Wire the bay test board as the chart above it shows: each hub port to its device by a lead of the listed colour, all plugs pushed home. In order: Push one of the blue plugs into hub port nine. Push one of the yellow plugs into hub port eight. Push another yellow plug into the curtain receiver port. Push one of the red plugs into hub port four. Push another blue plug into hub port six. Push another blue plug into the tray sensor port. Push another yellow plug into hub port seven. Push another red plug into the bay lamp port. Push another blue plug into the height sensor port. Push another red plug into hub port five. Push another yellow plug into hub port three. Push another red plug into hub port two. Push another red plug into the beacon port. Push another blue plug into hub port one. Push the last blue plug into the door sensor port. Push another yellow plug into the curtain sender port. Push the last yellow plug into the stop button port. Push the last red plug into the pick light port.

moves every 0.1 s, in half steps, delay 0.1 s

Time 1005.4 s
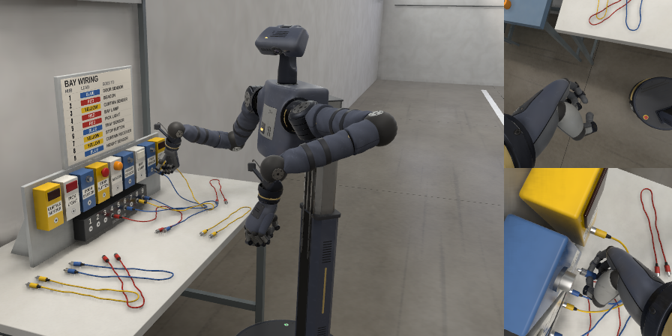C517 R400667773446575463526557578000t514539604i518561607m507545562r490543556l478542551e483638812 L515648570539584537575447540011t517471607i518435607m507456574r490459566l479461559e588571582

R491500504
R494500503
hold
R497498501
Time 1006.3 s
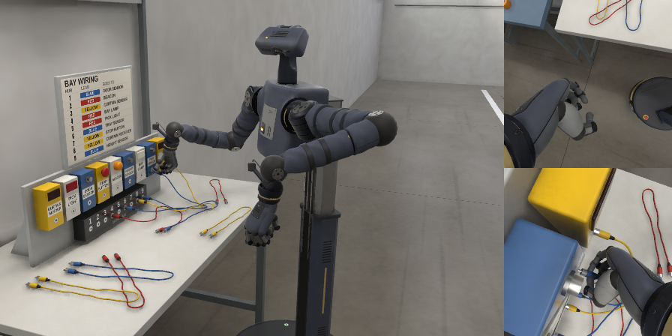C517 R399667774446575463526557578000t513539604i518561607m507545562r490543556l478542551e483638812 L515648570539584537575448540011t517471607i518435607m507456574r490459566l479461559e588571582

R509498496
R511502497
R509504496
R505506498
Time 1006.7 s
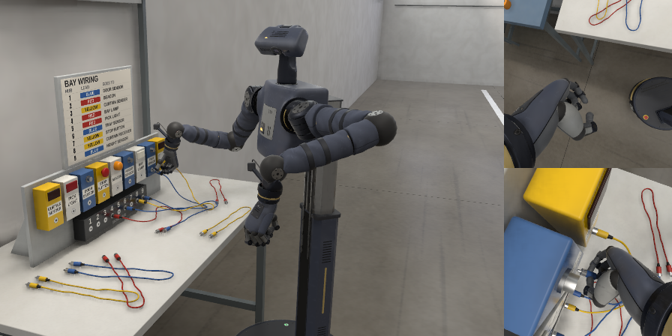C517 R400667773446575463526557578000t513539604i518561607m507545562r490543556l478542551e484638812 L515648570539584537575447540011t517471607i518435607m507456574r490459566l479461559e588571582

R503506499
R499504502
R497502501
R494500503
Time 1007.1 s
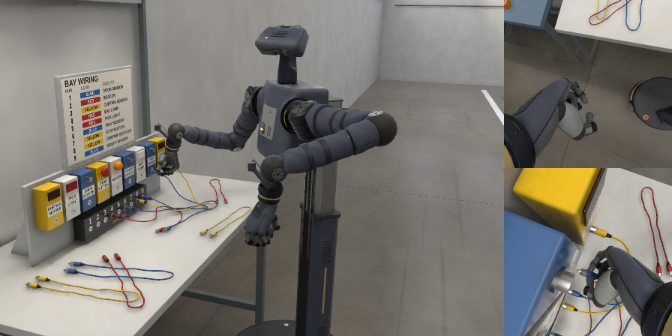C517 R400668773446575463526557578000t513539604i518561607m507545562r490543556l478542551e484638812 L515648570539584537575447540011t517471607i518435607m507456574r490459566l479461559e588571582

R491500504
R491498504t503515490
R492500502
hold
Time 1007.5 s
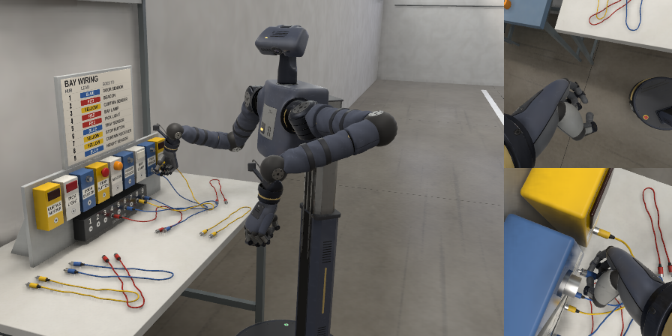C517 R399668774446575463526557578000t513539604i518561607m507545562r490543556l478542551e483638812 L515648570539584537575447540011t517471607i518435607m507456574r490459566l479461559e588571582

hold
hold
R497498501
R496494503
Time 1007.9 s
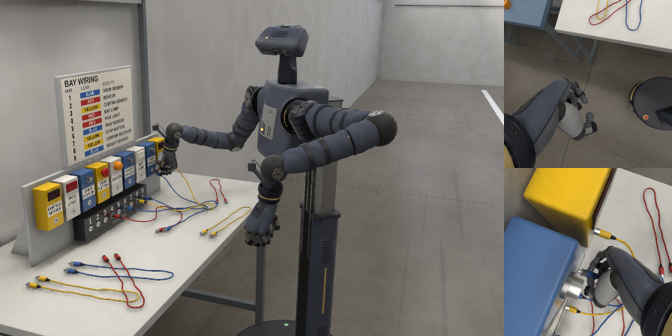C517 R398668774446575463526557578000t512539604i518561607m507545562r490543556l478542551e483638812 L515648570539584537575448540011t517471607i518435607m507456574r490459566l479461559e588571582

R495492504e494492506
R493490505
R491490504
R488490505
